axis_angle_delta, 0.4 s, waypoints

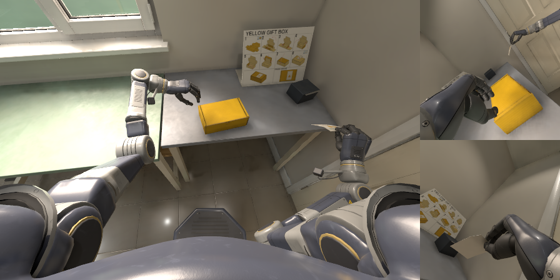R 437 -506 174, 87 -29 -40, 41 0 91, 0, tips 15 39 124, 21 50 125, 4 51 125, -12 46 121, -28 49 109. L 624 74 148, 6 -50 -86, -12 86 -50, 23, tips 15 -28 124, 21 -66 125, 4 -65 125, -13 -66 122, -27 -69 109. Base. Head 0 58. Camera 104 -1 645, 53 0 -85, 0 -100 0

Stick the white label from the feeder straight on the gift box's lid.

right position: 3.0 8.2 0.1; rotation: -0.02 -0.09 1.00 3.4; thumb: 0.1 0.9 -0.3; index: 0.0 -0.6 -0.2; middle: 0.0 -0.3 -0.2; ring: 0.0 0.0 0.0
left position: 2.4 -3.4 -0.9; rotation: 0.01 -0.02 1.00 15.5; gripper: 1.0; thumb: 0.0 -0.6 0.0; index: 0.0 0.8 0.0; middle: 0.0 0.8 0.0; ring: 0.0 0.9 -0.1; little: 0.0 0.8 0.0
base: 0.0 0.0 0.0
